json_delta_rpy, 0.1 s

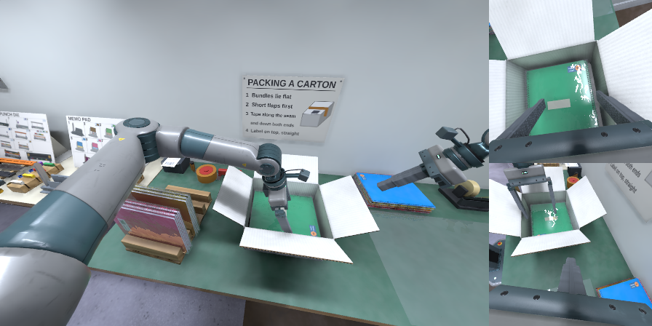R 615 -372 241, 20 54 -82, 94 -34 0, 0. L 544 -79 128, 9 -34 -94, -100 0 -9, 128. Base. Camera 143 11 636, 79 13 -60, 16 -99 0

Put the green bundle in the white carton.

{"right": {"position": {"x": -0.4, "y": 0.0, "z": 0.3}}}
